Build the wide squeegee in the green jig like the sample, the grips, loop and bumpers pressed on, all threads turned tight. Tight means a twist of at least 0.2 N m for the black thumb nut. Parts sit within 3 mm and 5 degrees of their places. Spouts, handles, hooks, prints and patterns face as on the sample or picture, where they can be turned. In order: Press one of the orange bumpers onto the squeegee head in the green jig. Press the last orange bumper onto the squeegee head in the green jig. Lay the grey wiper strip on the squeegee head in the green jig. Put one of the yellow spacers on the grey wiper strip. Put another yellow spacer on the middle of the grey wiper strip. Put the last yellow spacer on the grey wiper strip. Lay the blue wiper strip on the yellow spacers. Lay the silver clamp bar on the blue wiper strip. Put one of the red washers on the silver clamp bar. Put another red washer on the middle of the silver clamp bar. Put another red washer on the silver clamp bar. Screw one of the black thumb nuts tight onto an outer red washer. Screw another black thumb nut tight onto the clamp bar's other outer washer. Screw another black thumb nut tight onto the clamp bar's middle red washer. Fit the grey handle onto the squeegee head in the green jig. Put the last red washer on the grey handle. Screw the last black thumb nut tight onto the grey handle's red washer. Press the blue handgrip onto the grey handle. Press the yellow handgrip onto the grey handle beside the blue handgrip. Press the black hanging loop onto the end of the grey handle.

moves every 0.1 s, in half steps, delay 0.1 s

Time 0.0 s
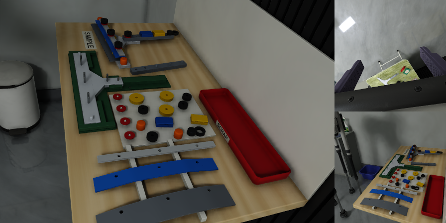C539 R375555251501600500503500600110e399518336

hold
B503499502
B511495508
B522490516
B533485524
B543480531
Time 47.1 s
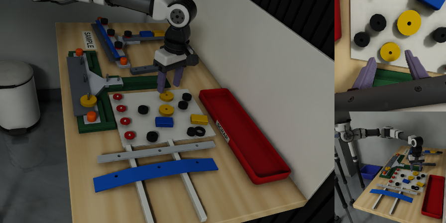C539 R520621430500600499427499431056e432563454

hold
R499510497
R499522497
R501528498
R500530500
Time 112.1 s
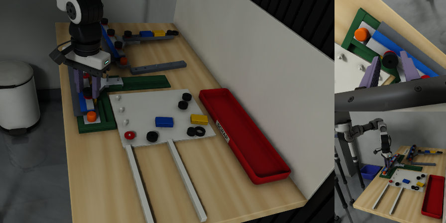C539 R464619409500600500404500527039e393551464

R502502501499382502500
R500502500501382503500e499512502
R500500500501382503500
R500500500499382502500
R500498500499382502500e498514499
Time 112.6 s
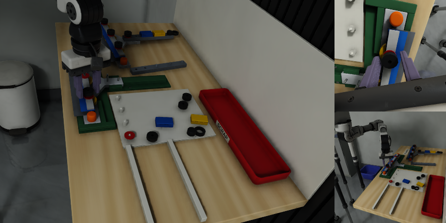C539 R464619409500600500433500426039e393554464

R500500500499382502500
R500500500499382502500
R500500500499382502500e499520497
R500500500501382503500
R502500501501382503500
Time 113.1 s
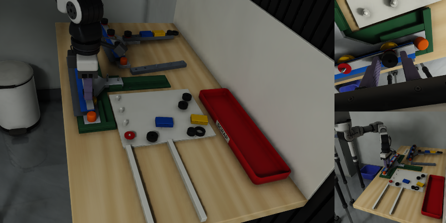C539 R464619409500600500536500407039e392558464

R502500501499382502500
R500500500500382500500e496520498
R500500500501382503500
R500500500499382502500
R500500500499384502485e499518497
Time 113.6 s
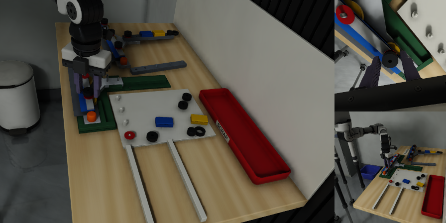C539 R465619409500600500599500490039e392563463

R498500499499404502500
R500500500499428502500
R500500500500460500500
hold
hold
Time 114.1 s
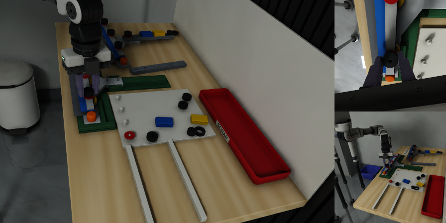C539 R464619409500600500584500554029e392566463

R500500500500500500492
hold
hold
R500500500500528500500
R500500500500558500500
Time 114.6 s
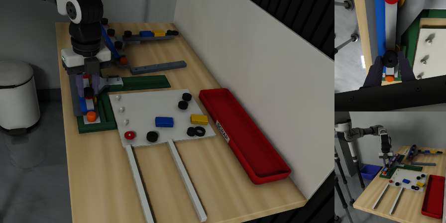C539 R464619409500600500586500552028e392566463

R500500500501586498500e502488501
R500500500501606498500
R500500500501616498500
R500500500502618496500
R502502501500618496500e495490502
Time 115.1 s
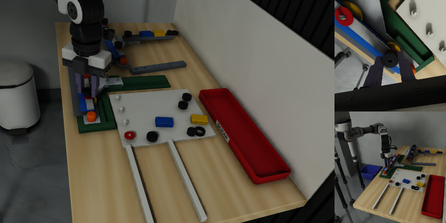C539 R464619409499600500593501464028e392562464

R502502501499618497500
R503502499499618497500
R501502498498618495500
R501502498497618497500e493494501
R501502498499618497500
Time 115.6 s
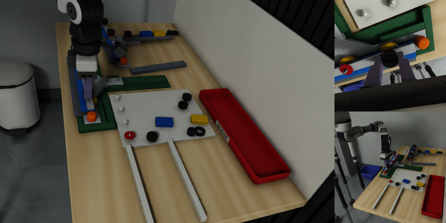C539 R464619409500600501510501401028e393557464

R501502498499618497500
R501502498498618499500
R501502498498618499500e500494500
R499502497499618497500
R499502497499618497500
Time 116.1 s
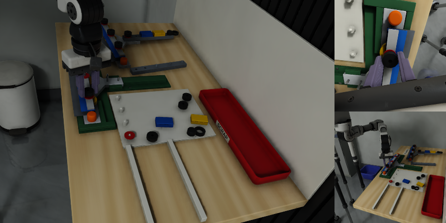C539 R464619409500600501416500446028e393554464

R499502497498618499500
R501502498498618499500e500494500
R499502497498620499500
R499502497499620497500
R499502497499618497500
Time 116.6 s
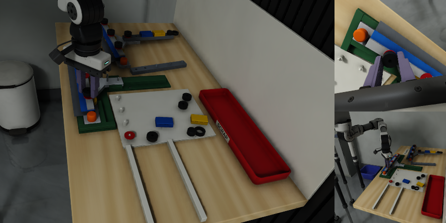C539 R464619409499600501414499551028e394550464

R499502497498618499500e495500502
R499502497496618498500
R501502498496618498500
R501502498496614498511
R499502497496596498500
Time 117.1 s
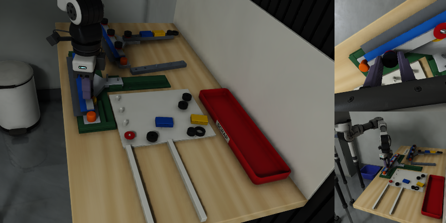C539 R464619409500600501507499600028e394548464

R498502499498568499500
R498502499498514499500
R500500500498458499500
R500500500500416500500e497510501
R500500500499392502500
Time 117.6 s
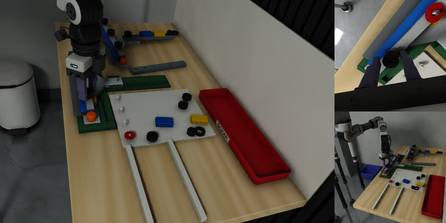C539 R464619409500600500522500597039e394547464

R500500500499384502500
R502500501499382502500e497514501
R502500501499382502500
R500500500499382502500
R500500500499382502500e500512500
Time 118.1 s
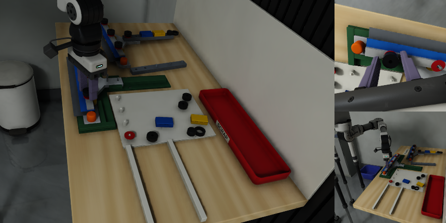C539 R464619409500600500424500565039e393550464

R500500500499382502500
R500500500499382502500
R500500500501382503500
R500500500501382503500e503516499
R500500500499382502500
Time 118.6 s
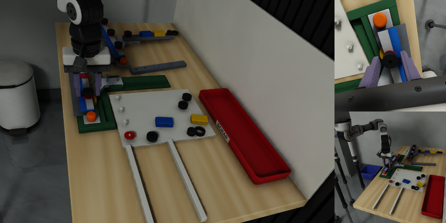C539 R464619409500600500408500462039e393552464

R500500500500382500500
R500500500499382502500
R501500498499382502500
R500500500499382502500e498516499
R500500500499382502500
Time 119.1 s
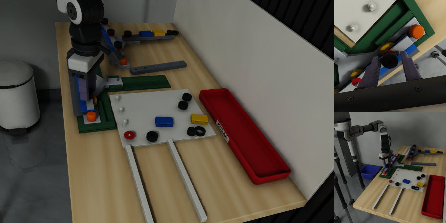C539 R464619409500600500493500400039e392556464

R500500500499382502500e499522497
R500498500501382503500
R500500500501382503500
R500500500499382502500
R500500500499382502500e499522497
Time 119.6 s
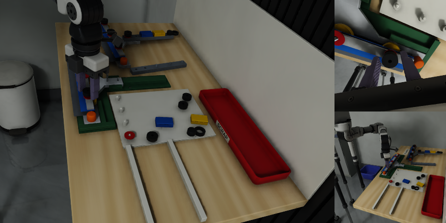C539 R464619409500600500586500449039e392561464

R500500500499382502500
R502500501501386503484
R500500500501404503500
R500500500500428500500e499514497
R500500500500460500500
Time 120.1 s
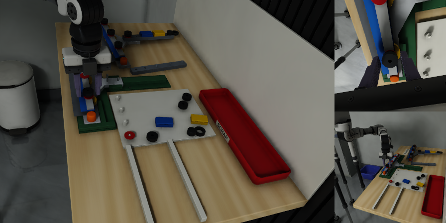C539 R464619409500600500590500544039e392565463

R500500500500486500500
hold
hold
R500500500500500500493
R500500500500500500504
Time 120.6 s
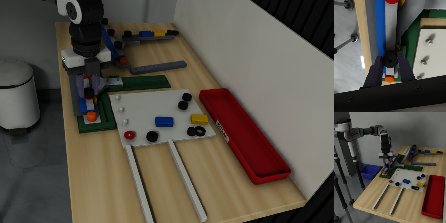C539 R464619409500600500584500554028e392566463

hold
hold
R500500500500528500500
R500500500500558500500
R500500500501586498500
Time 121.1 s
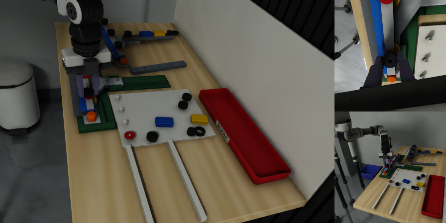C539 R464619409500600500591500542028e392566463

R500500500501606498500
R500500500501616498500e502486501
R500502500499618497500
R500502500499618497500
R500502500499618497500
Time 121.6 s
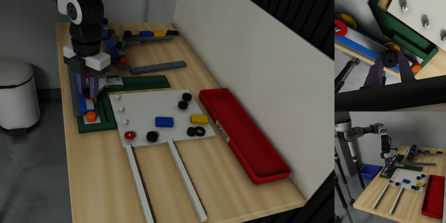C539 R464619409499600500584501445028e392561464

R500502500499618497500e497488501
R501502498499618497500
R501502498499618497500
R501502498499620497500
R501502498499620497500e497492501
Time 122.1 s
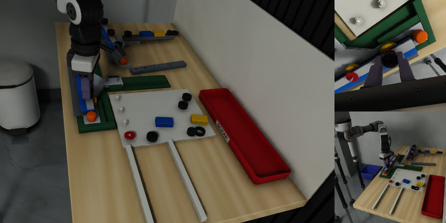C539 R464619409500600500489500401027e393557464

R501502498499618497500
R501502498499618497500
R501502498501618498500
R501502498499618497500
R501502498499618497500
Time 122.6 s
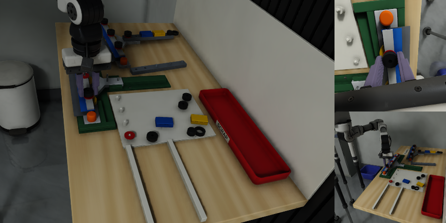C539 R464619409499600500406500466027e393553464

R501502498499618497500e497498501
R501502498499618497500
R501502498499618497500
R501502498499618497500
R501502498497620497500
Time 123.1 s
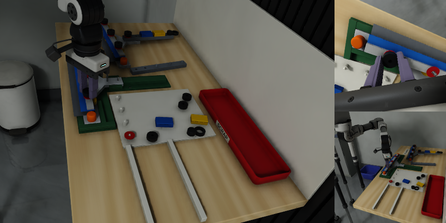C539 R464619409499600501427499568027e394550464

R499502497497620497500
R499502497497618497500e496500498
R499502497499614497512
R499502497498596499500
R498502499498568499500
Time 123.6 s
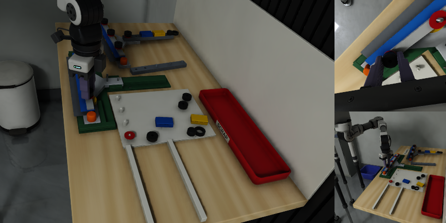C539 R464619409500600501526499597027e394547464

R500502500498512499500
R500500500500458500500
R500498500500418500500e495512502
R500498500499394502500
R502500501499384502500
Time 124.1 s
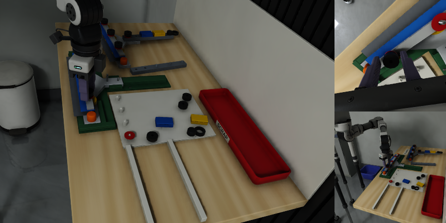C539 R464619409500600500503500600039e394547464

R502502501499382502500
R500500500499380502500e498516499
R500500500499380502500
R500500500499382502500
R500500500499382502500
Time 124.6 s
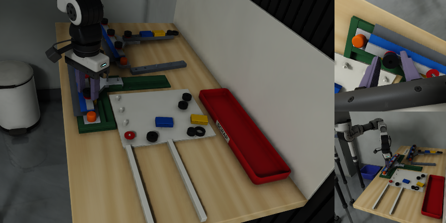C539 R464620409500600500412500547039e393551464

R500500500501382503500e502512501
R500500500501382503500
R500500500499382502500
R500500500499382502500e498516499
R500500500499382502500
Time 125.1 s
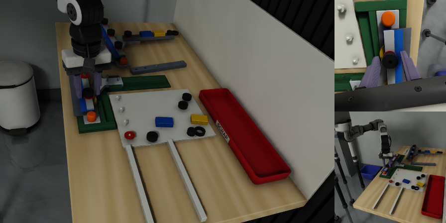C539 R464620409500600500418500442039e393553464

R500500500500382500500
R500500500501382503500e497518501
R500500500499382502500
R500500500499382502500
R500500500499382502500
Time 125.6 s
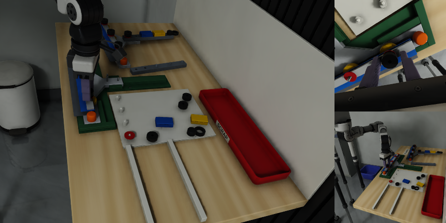C539 R464620409500600500515500401039e392558464

R500500500499382502500e502518496
R500500500501382503500
R500500500501382503500
R500500500499382502500e500524496
R500500500499382502500
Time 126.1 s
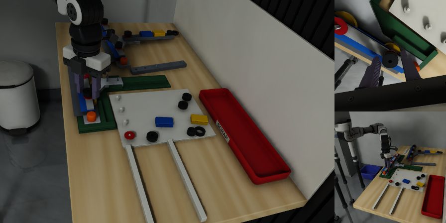C539 R464620409500600500595500469039e392561464

R500500500499386502485
R502500501500404500500
R502500501500428500500
R500500500499460502500
R498500499499486502494
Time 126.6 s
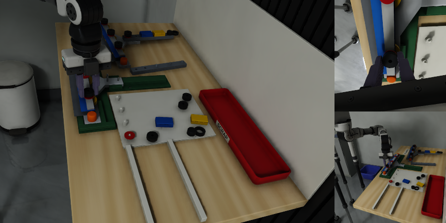C539 R465620409501600500585500552027e391566463

hold
hold
R500500500
hold
hold
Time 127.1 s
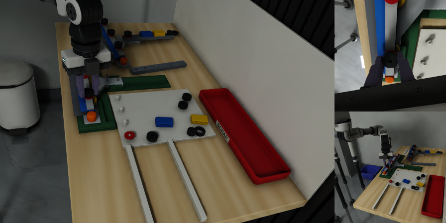C539 R464620409500600500584500554027e391567463

R500500500500528500500
R500500500500558500500e504494500
R500500500500586500500
R500500500501606498500
R500500500501616498500
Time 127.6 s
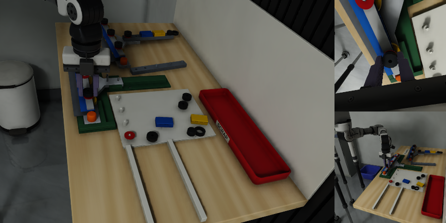C539 R464620409500600500600500508027e392565463

R500500500502618496500
R500500500502618496500e497488503
R500502500499618497500
R503502499499618497500
R501502498499618497500
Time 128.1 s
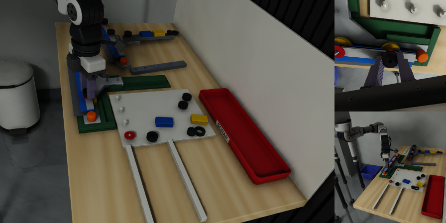C539 R464620409499600501552501415027e393560464

R501502498499618497500
R501502498499620497500e497492501
R501502498497620497500
R501502498497618497500
R501502498499618497500
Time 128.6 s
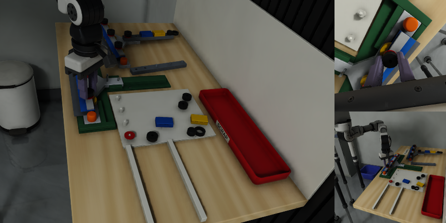C539 R464620409499600501447500415027e393555464

R501502498499618497500
R499502497499618497500e497492501
R499502497499618497500
R499502497499618497500
R499502497498618499500e497494501
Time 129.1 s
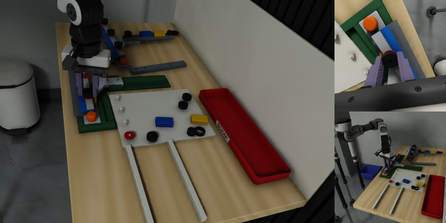C539 R464620409500600501400500509027e394551464

R499502497498618499500
R499502497498618499500
R499502497496618498500
R499502497496618498500e493498501
R499502497497620497500
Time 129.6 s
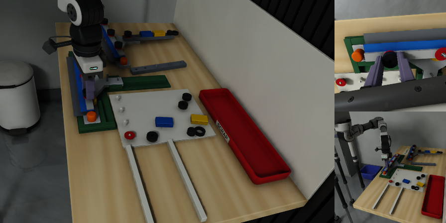C539 R464620409499600501463499593027e394548464

R501502498497616497512
R501502498498596499500e497498501
R500502500498566499500
R500502500498512499500
R500500500498460499500
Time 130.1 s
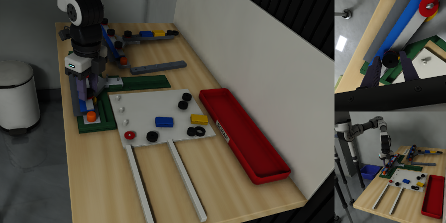C539 R464620409500600500543500590039e394546464

R500500500500418500500
R500500500499392502500e495514502
R500500500499384502500
R500500500499382502500
R500500500499382502500e497512501
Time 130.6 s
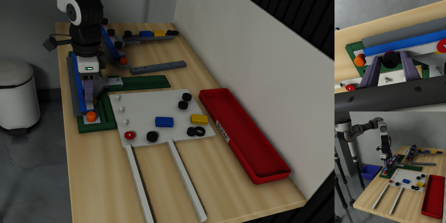C539 R464620409500600500460500592039e393549464

R500500500499382502500
R500500500501382503500
R500500500501382503500
R500500500499382502500e497514501
R500500500499382502500
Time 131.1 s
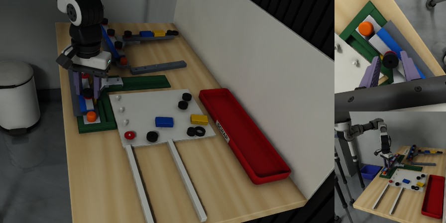C539 R464620409500600501400500505039e394551464

R500500500499382502500e498518499
R500500500499382502500
R500500500499382502500
R500500500502382501500e497514501
R500500500502382501500
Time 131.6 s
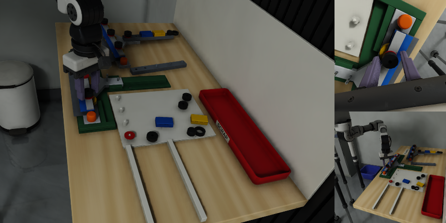C539 R464620409500600500451500413039e393555464

R500500500499382502500
R500500500499382502500e498516499
R500500500499382502500
R500500500499382502500
R500500500499382502500e496522498
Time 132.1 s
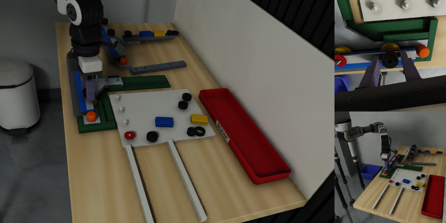C539 R464620409500600500556500417039e392559464

R502500501499382502500
R502500501501382503500
R500500500501380503500e501520498
R501500498499384502481
R500500500499404502500
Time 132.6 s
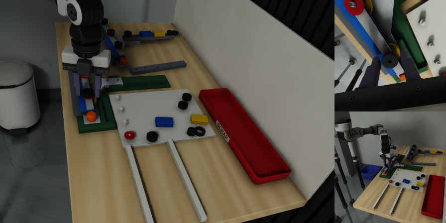C539 R464620409500600500599500513039e392564463

R500500500500428500500
R500500500500460500500
hold
hold
hold
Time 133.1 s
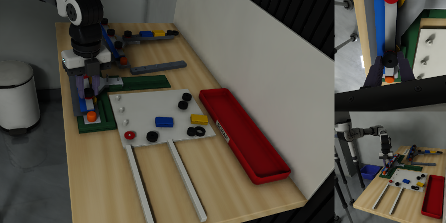C539 R464620409500600500584500554028e392567463

hold
R500500500500526500490
R500500500500554500500e502494501
R500500500500582500500
R500500500501604498500
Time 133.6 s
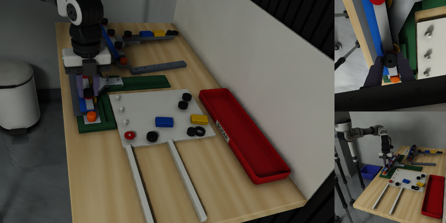C539 R464620409500600500596500529028e392566463

R500500500501614498500
R500500500501616498500e501484503
R500500500502614496500
R500500500500608496500
R500500500499598497500
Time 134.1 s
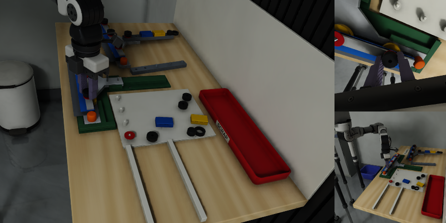C539 R464620409499600500573501432027e393561464

R502502501499588497500
R503502499499578497500
R501500498499570497500e498502499
R501500498499562497500
R501500498498558499500
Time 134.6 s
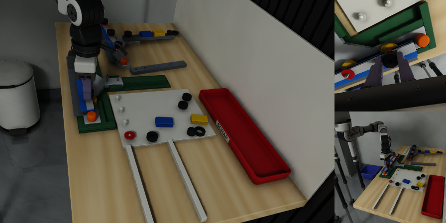C539 R464620409499600501507501400027e393557464

R501500498498556499500
R501500498498556499500
R501500498498556499500
R501500498496556498500
R501500498496556498500
